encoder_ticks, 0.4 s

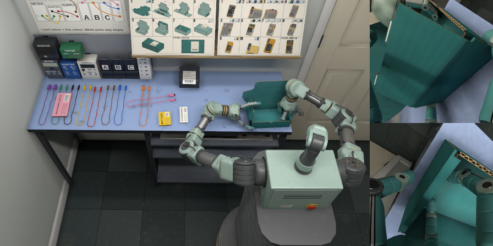R joints 71 19 -67 87 118 -132 16, 540 -87 825, 0 0 -100, -5 100 0, 51, tips 0 -34 146, 29 17 146, -29 17 147. L joints 43 41 -46 85 -73 69 144, 532 95 859, 7 -97 -24, -86 6 -51, 142, tips 0 83 144, 74 -43 143, -71 -42 144. Torso joints 283. Base. Camera -622 443 2421, 57 1 -82, 1 -100 -1
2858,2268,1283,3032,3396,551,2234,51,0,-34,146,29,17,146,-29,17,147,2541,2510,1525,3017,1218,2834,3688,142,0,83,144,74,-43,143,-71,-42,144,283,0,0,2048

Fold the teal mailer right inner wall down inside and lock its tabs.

2917,2280,1265,3044,3470,531,2268,52,0,-35,146,29,17,146,-29,17,147,2541,2511,1526,3018,1218,2834,3689,136,-1,71,148,74,-43,143,-58,-27,149,283,0,0,2048
